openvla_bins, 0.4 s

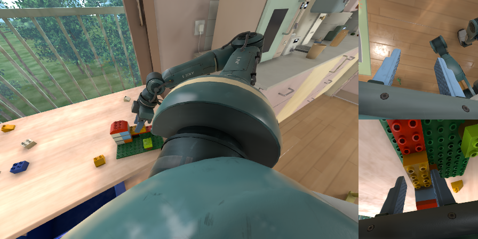R -179 26 511, -48 71 52, 29 69 -66, 39. L -404 254 55, -1 71 71, 87 -35 36, 54. Base. Head -71 45. Camera 440, 0 -71 -71

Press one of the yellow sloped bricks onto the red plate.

131 82 147 132 144 119 104 128 128 128 128 128 128 126 128 128 128 128 128
